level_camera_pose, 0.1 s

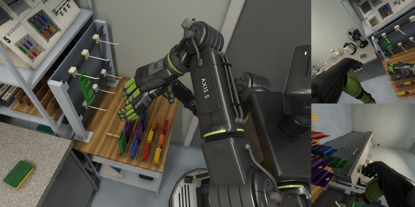R -101 770 519, -82 56 12, -18 -6 -98, 62, tips 15 8 124, 21 85 126, 4 85 126, -13 86 122, -28 87 110. L 2 462 370, 0 100 0, 100 0 -2, 96, tips 15 12 123, 21 -106 124, 4 -106 125, -13 -107 122, -28 -104 102. Base. Camera 1044, 3 80 59, 100 -4 0
R475692380418556512482494402062t500500500i500500500m500500500r500500500l500500500 L500615343500600500600500498096t500500500i500500500m500500500r500500500l500500500 B500500500

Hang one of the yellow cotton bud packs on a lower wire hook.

R484700374418557511482493402062t500499500i500499500
